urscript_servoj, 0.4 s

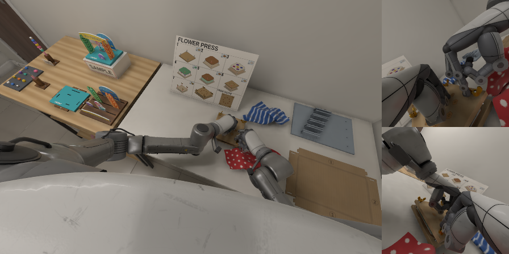R joints -14 29 -34 117 8 -22 13, 456 -145 51, 38 31 -87, 76 43 48, 0, tips 23 48 87, 19 50 134, 7 47 80, -11 43 72. L joints 27 20 -76 88 -37 -28 83, 512 -125 43, 31 -39 -87, -66 57 -49, 0, tips 23 -48 87, 18 -54 135, 7 -47 80, -11 -43 72. Torso joints 856. Base. Camera 114 13 736, 47 9 -88, 19 -98 0
servoj([-0.2488, 0.5080, -0.5915, 2.0425, 0.1455, -0.3911, 0.2245]) # right
rq_move(255) # right
set_thumb([0.023, 0.048, 0.087]) # right
set_index([0.019, 0.050, 0.134]) # right
set_middle([0.007, 0.047, 0.080]) # right
set_ring([-0.011, 0.043, 0.072]) # right
servoj([0.4671, 0.3565, -1.3203, 1.5297, -0.6411, -0.4959, 1.4429]) # left
rq_move(255) # left
set_thumb([0.023, -0.048, 0.087]) # left
set_index([0.018, -0.054, 0.135]) # left
set_middle([0.007, -0.047, 0.080]) # left
set_ring([-0.011, -0.043, 0.072]) # left
set_torso([0.856])
set_base([0.000, 0.000, 0.0000])

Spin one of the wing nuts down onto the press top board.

servoj([-0.2426, 0.5121, -0.5894, 2.0395, 0.1502, -0.3914, 0.2266]) # right
set_thumb([0.022, 0.048, 0.087]) # right
set_index([0.018, 0.056, 0.136]) # right
servoj([0.4644, 0.3485, -1.3184, 1.5061, -0.6451, -0.4870, 1.4454]) # left
set_index([0.017, -0.060, 0.136]) # left
set_base([0.000, 0.000, 0.0003])
